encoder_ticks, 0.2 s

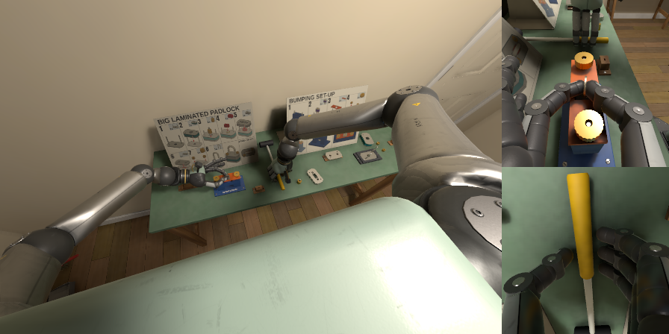R joints 78 46 -116 100 -55 -16 53, 463 -263 869, 5 0 -100, 4 100 1, 27, tips 0 -23 145, 23 21 147, 0 22 147, -23 22 146. L joints 42 36 -69 78 -44 32 109, 484 -7 952, -10 -94 -33, -99 12 -5, 0, tips 0 7 143, 23 -77 146, 0 -6 145, -23 -78 145. Torso joints 888. Base. Head -16 58. Camera 120 -20 1599, 50 -15 -85, -28 -96 0
2931,2574,733,3187,1421,1864,2655,27,0,-23,145,23,21,147,0,22,147,-23,22,146,2520,2456,1263,2940,1552,2416,3294,0,0,7,143,23,-77,146,0,-6,145,-23,-78,145,888,0,0,2048,1862,2713

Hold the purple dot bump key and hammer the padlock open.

2930,2574,733,3186,1422,1864,2655,27,0,-23,145,23,21,147,0,22,147,-23,23,146,2520,2455,1261,2936,1551,2416,3293,0,0,-12,133,23,-77,146,0,24,126,-23,-78,145,888,0,0,2048,1863,2713
